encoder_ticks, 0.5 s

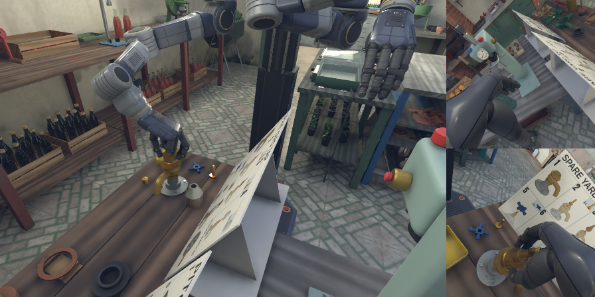R joints 28 78 -86 50 115 -87 -95, 545 -137 129, 0 0 -100, -40 92 0, 37, tips 15 20 124, 24 73 126, 6 72 126, -10 43 56, -22 42 51. L joints -37 105 60 115 -79 -103 -75, 423 294 374, 0 0 -100, -100 0 0, 96, tips 15 12 123, 21 -106 124, 4 -106 125, -13 -107 122, -28 -104 102. Torso joints 616. Base. Camera 1022 224 546, -76 -32 -56, -41 91 4
2367,2930,1070,2614,3356,1059,969,37,15,20,124,24,73,126,6,72,126,-10,43,56,-22,42,51,1632,3238,2736,3351,1152,874,1190,96,15,12,123,21,-106,124,4,-106,125,-13,-107,122,-28,-104,102,616,0,0,2048

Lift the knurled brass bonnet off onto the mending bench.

2577,2944,962,2980,3161,1482,1695,46,15,16,124,23,77,126,6,77,126,-10,41,63,-21,39,56,1632,3236,2738,3351,1154,876,1190,96,15,12,123,21,-106,124,4,-106,125,-13,-107,122,-28,-104,102,616,0,0,2048
